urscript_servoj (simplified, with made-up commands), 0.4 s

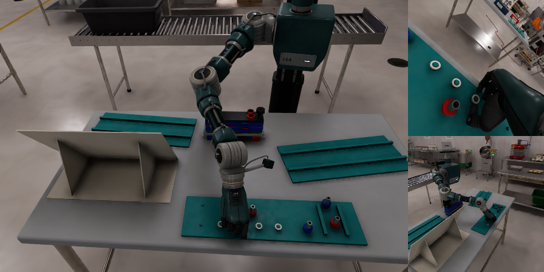R joints 73 22 -80 56 65 -48 17, 742 -74 14, -1 0 -100, 94 34 -1, 15, tips 17 26 106, 17 68 108, 6 44 74, -10 40 67, -21 39 60. Torso joints 701. Base. Camera 1182 -19 751, -71 -24 -66, -29 96 -4
servoj([1.2761, 0.3924, -1.3980, 0.9731, 1.1371, -0.8442, 0.2932])
rq_move(214)
set_thumb([0.017, 0.026, 0.106])
set_index([0.017, 0.068, 0.108])
set_middle([0.006, 0.044, 0.074])
set_ring([-0.010, 0.040, 0.067])
set_little([-0.021, 0.039, 0.060])
set_torso([0.701])
set_base([0.000, 0.000, 0.0000])

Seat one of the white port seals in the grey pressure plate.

servoj([1.2765, 0.3914, -1.3973, 0.9697, 1.1389, -0.8439, 0.2902])
rq_move(236)
set_thumb([0.018, 0.031, 0.106])
set_index([0.018, 0.062, 0.108])
set_ring([-0.010, 0.040, 0.066])
set_base([0.000, 0.000, 0.0005])
